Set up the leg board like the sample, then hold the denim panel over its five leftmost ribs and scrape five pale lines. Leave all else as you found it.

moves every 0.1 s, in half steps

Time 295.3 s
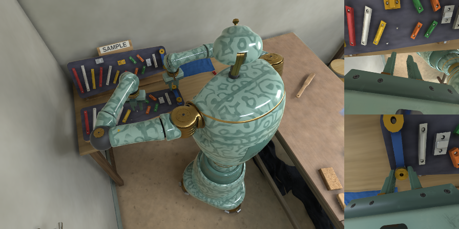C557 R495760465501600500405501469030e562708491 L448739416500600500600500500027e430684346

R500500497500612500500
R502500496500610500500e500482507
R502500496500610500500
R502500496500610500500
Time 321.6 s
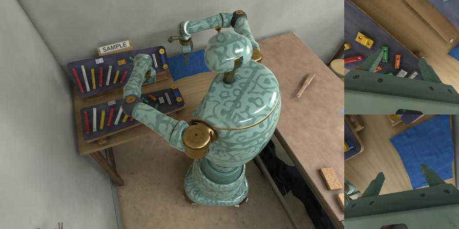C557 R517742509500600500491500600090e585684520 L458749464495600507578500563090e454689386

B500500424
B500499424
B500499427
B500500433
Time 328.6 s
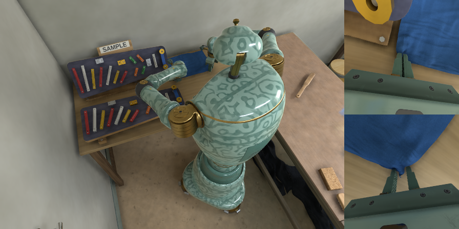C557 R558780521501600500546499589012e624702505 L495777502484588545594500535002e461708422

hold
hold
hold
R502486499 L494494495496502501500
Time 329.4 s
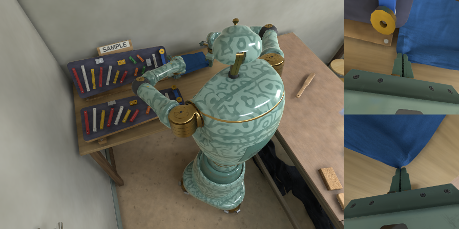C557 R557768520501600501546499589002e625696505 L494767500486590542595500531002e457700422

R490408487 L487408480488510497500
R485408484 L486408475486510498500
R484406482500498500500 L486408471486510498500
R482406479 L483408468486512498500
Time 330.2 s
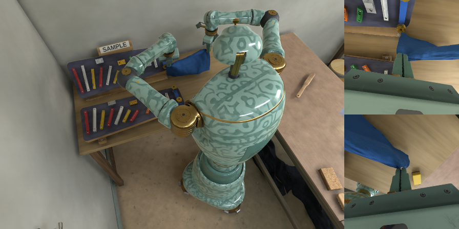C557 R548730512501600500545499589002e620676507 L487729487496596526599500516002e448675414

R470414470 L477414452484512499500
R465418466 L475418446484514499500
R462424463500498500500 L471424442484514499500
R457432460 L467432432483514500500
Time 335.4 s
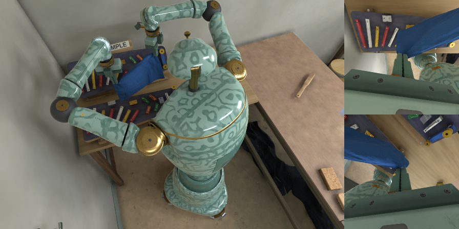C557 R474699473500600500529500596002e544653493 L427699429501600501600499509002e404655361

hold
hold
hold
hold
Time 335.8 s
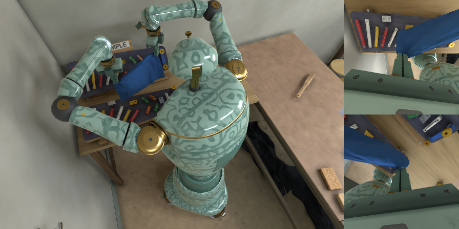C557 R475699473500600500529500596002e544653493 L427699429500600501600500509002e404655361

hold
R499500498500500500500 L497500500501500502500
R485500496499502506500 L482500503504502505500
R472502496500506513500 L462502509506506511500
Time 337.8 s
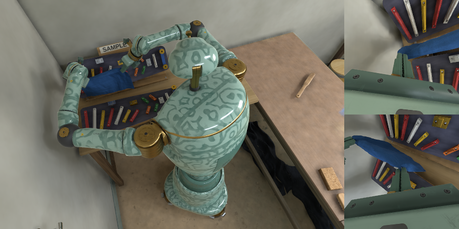C557 R427719463440580501549535580002e526679493 L367718444454579541581556483002e396687351

R518556451491498494500 L514554449491498494500
R520552443489496496500 L517550440490498493500
R522550439488496494500 L519548436488500491500
R524550435488496494500 L521548434487500492500
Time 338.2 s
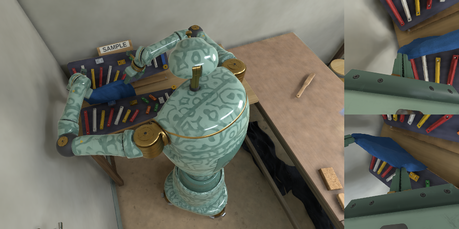C557 R431731452443582494548539578002e525685492 L370729433458584535584551480002e396690341

R522548436488496494500 L521548434486500491500
R522548436490496493500 L519546436487498490500
R523546438491498494500 L519544436488498491500
R521544442491498494500 L519544438488500491500
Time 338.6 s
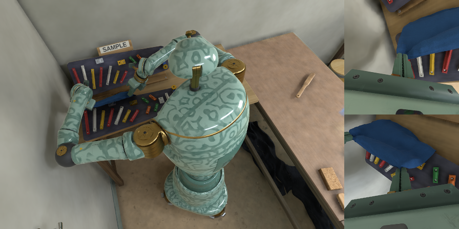C557 R435741439447584487548543576002e522691490 L374739420463589528587543477002e397692332

R519540446491498494500 L518540444488500491500
R517540450494498495500 L516538448488500491500
R517538452495498496500 L514536449490500493500
R517538452495498496500 L514536452490500493500
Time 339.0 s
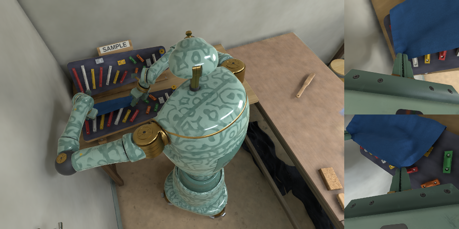C557 R438750428450584482548545575002e519697487 L378748409469593521590536474002e398694325

R518538454495498496500 L514536452490500493500
R516536455496498495500 L515538454490500490500
R513532460496500495500 L514532459491500492500
R512526469 L509524466494500495500
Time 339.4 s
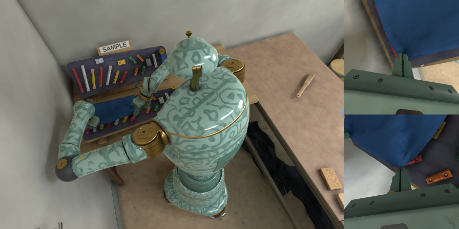C557 R441757418453585479549546574002e516703484 L381756400475596515592528472002e400694320

R507514482 L506512481496500498500
L502504493
hold
hold
hold
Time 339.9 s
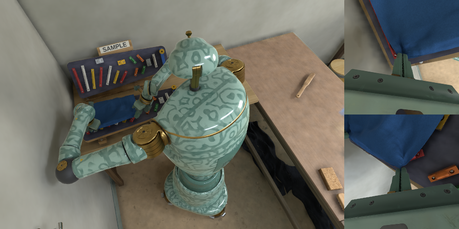C557 R442759416453585479549546574002e515704483 L381758397476596513592527472002e400695318

R500502487499498498500 L498502487496500498500
R496508475498498497500 L495506474494500495500
R494510469498500497500 L493510468494500495500
R495508474498500497523 L494508472495500496523
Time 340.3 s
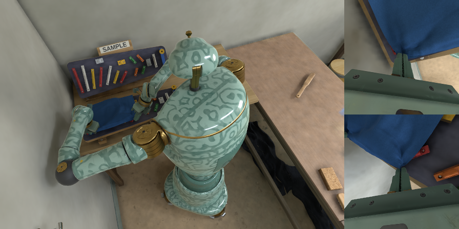C557 R441761412454586477549546574002e513705480 L381759393479597510593523471002e401694316

R498504484 L497504482
hold
hold
R501494502 L501494502
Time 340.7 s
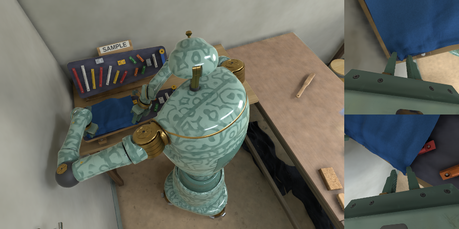C557 R441761410455586477550546574025e512706479 L380760391479597508593522471025e401694315

R504472502 L500472500
R506448505 L501446502
R515440516503498500500 L505426506
R526444531503494498500 L511420514500498500540
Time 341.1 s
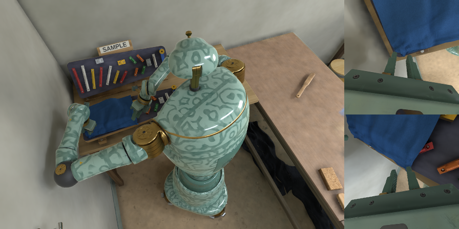C557 R442753412455586477549545574025e512700481 L380750391479597509593523471025e401691315

R540460547508484491500 L520434530499492498540
R550476560513474488500 L529452546499484496540e483480550
R561484575518470487500 L539474563500474493540
R569484586519468486500 L550488577500468490538
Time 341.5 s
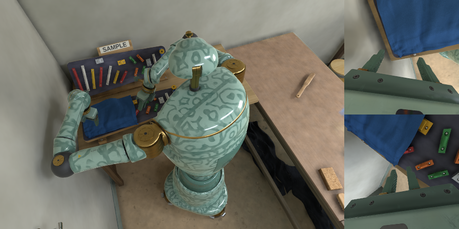C557 R452746424465591478540535585025e521691490 L386739400481598506596520482097e398687325

R574482592518468484500 L557498587500466490500
R575484594516470485500 L560500590500466490500
R574484592518470484500 L559500593500466490500
R574484592518468484500 L559500593500466490500
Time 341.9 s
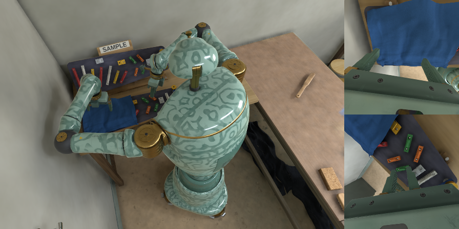C557 R468742444479596484522521595025e537683497 L398739420487599502599513507105e396686347

R572482593518468484500 L559498593501468492500
R573482595518468484500 L561498592503468490500
R572482593518470484500 L562498593503466490500
R570484590518470484500 L559500593501466492500
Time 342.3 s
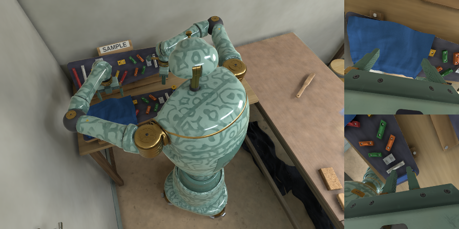C557 R483739464492599493501507600025e552678501 L411739440494600500595506531105e400683369

R558488574515476486500 L555500586501468492500
R542490553510482490500 L548504574503470490500
R523494528 L532520549502480493500
L516532525
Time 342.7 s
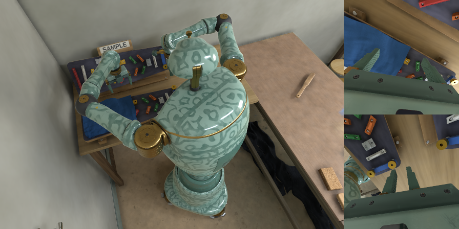C557 R493736476499600499487501599025e561676502 L421741456500600499586501550105e408683385

R500500500502500499500 L506524508
L501508502
hold
hold
hold
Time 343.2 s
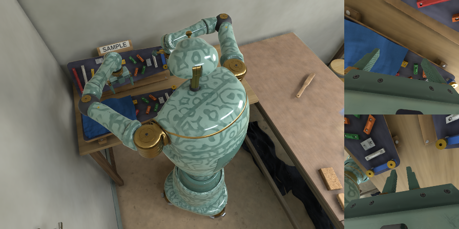C557 R492736476500600500487500599025e561676502 L422744457500600500586500551105e409685386

hold
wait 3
B500499498
B499498492
B498495482
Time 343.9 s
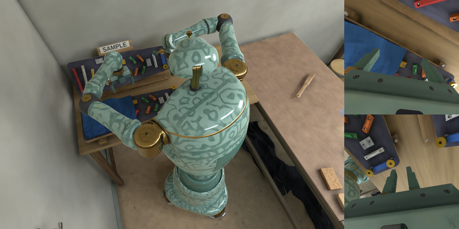C557 R495737477500600500489500599025e562676502 L424744459500600500587500549105e409685387

B498492471
B497489462
R503500500 L503500500 B496487454
B495485446
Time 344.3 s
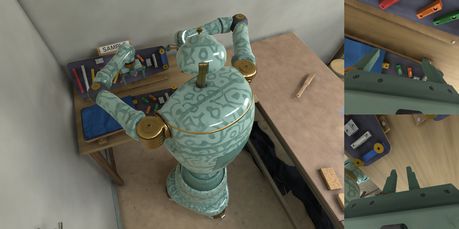C557 R513737482500600500501500600025e580676499 L440744473500600500592500538105e416685402

R503498498 B494484439
B493482432
B493480427
B493479423
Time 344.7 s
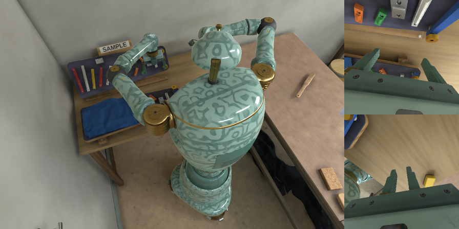C557 R544737487500600500521500598025e613676490 L471744493500600500598500518105e433685427

B492478420
B492478419
B492478418
B492478419
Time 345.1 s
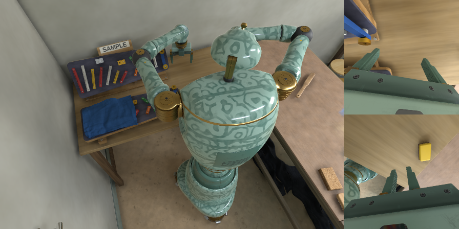C557 R582737483500600500545500590025e649676470 L513744507500600500600500494105e459685452

B492478420
B492479424
B493480428
B494481433
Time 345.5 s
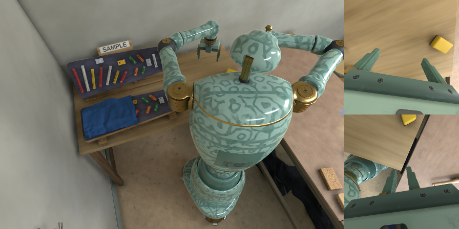C557 R615736472500600500563500577025e678676444 L553744511500600500596500472105e489685470

B494483440
B495486447
B496488455
B497490464
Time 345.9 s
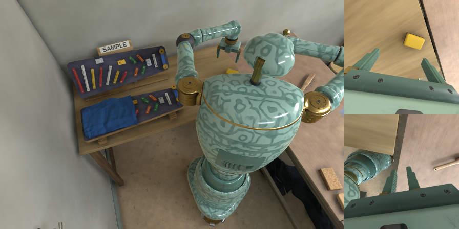C557 R636736461500600500574500567025e694676422 L580744508500600500591500458105e512685478

B498492473
B499495483
B499498492
hold
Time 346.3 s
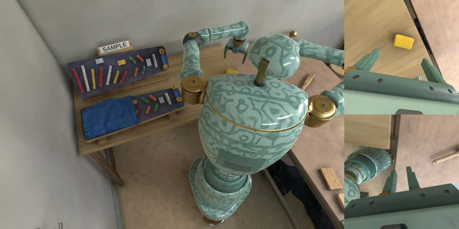C557 R641737457500600500577500564025e699676413 L588744507500600500589500454105e520685480

hold
hold
hold
hold
hold
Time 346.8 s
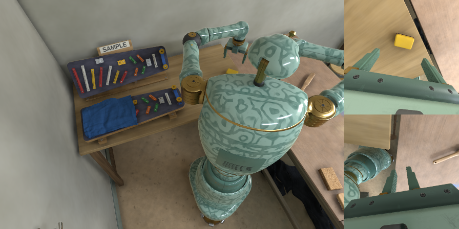C557 R641737457500600500577500564025e699676413 L587744507500600500589500454105e520685480

L503524500500500500495
L507550500500502500500
L510574500
L511584502502502499500
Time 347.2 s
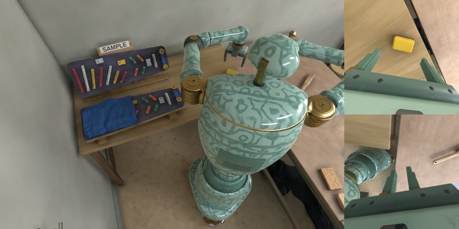C557 R641737457500600500577500564025e699676413 L589753507500600500588500453100e522691479

L508576501
L506560501
L503550500
L502546499
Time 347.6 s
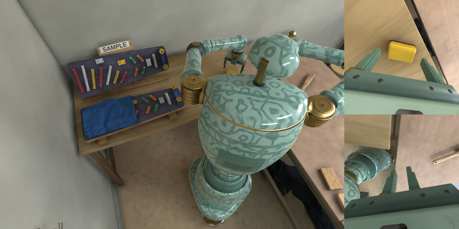C557 R641736457500600500577500564025e699676413 L590768508500600500588500453100e525700478

L499542498
L499536498
L500520500
hold
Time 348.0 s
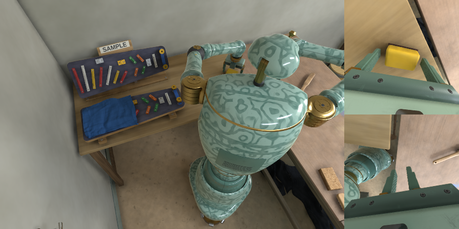C557 R641737457500600500577500564025e699676413 L590775508500600500588500452100e526704477

hold
L499498498501500502460
L499498498501500502460
L500498500500502500460
